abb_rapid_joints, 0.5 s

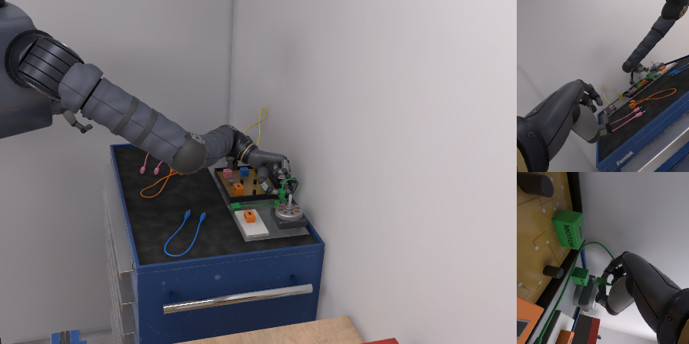R joints 47 36 -66 72 -7 -101 44, 566 -453 64, -35 -78 -51, 88 -46 10, 1, tips 17 35 107, 19 57 109, 6 45 63, -10 43 56, -22 42 51. L joints -30 36 -8 129 101 -22 -77, 367 114 123, 50 -55 -67, -45 50 -74, 8, tips 17 -30 106, 18 -64 108, 6 -43 74, -10 -40 66, -21 -39 60. Torso joints 895. Base. Camera -522 -1375 841, 65 61 -45, 70 -71 6
T_ROB_R: MoveAbsJ [46.7,36.1,-66.0,72.2,-7.0,-100.7,43.7], vmax, fine, tool0;
T_ROB_R: g_MoveTo 1.2;
T_ROB_R: Set_thumb [17.1,34.6,106.7];
T_ROB_R: Set_index [18.6,56.6,109.5];
T_ROB_R: Set_middle [6.4,45.1,62.8];
T_ROB_R: Set_ring [-10.4,43.0,56.0];
T_ROB_R: Set_little [-22.1,41.9,50.9];
T_ROB_L: MoveAbsJ [-29.7,35.8,-7.7,128.8,101.4,-21.8,-76.6], vmax, fine, tool0;
T_ROB_L: g_MoveTo 8.5;
T_ROB_L: Set_thumb [17.3,-30.2,106.4];
T_ROB_L: Set_index [17.6,-64.2,107.8];
T_ROB_L: Set_middle [6.1,-43.1,74.0];
T_ROB_L: Set_ring [-9.8,-40.2,66.0];
T_ROB_L: Set_little [-21.3,-38.8,59.6];
Set_torso [895.4];
Set_base [0.0,0.0,0.0];

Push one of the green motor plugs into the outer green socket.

T_ROB_R: g_MoveTo 0.0;
T_ROB_R: Set_thumb [20.5,57.4,92.1];
T_ROB_R: Set_index [23.5,34.4,92.3];
T_ROB_R: Set_middle [6.4,44.7,62.8];
T_ROB_R: Set_ring [-10.5,43.2,56.0];
T_ROB_R: Set_little [-21.7,41.9,50.8];
T_ROB_L: g_MoveTo 8.9;
T_ROB_L: Set_thumb [17.1,-30.2,106.6];
T_ROB_L: Set_index [17.4,-63.7,107.6];
T_ROB_L: Set_middle [6.1,-43.3,74.3];
T_ROB_L: Set_ring [-9.9,-40.2,66.0];
T_ROB_L: Set_little [-21.1,-38.9,59.6];
